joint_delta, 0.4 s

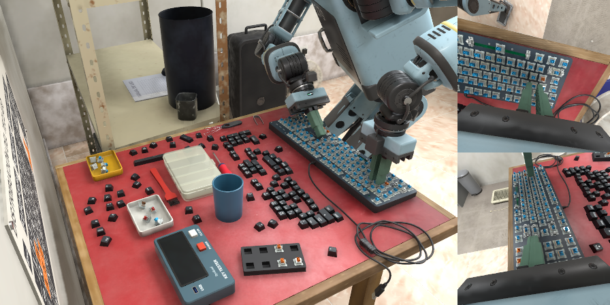R joints 62 -15 -85 89 49 -57 158, 191 313 784, -25 71 -65, 92 38 6, 0. L joints 90 130 -108 131 75 -47 25, 124 543 794, 4 1 -100, -37 93 0, 10. Torso joints 397. Base. Camera 514 1259 1346, -6 -84 -54, -100 9 -2

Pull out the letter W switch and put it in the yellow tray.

R498496489473495492498500 L510492487493492502504501 T499
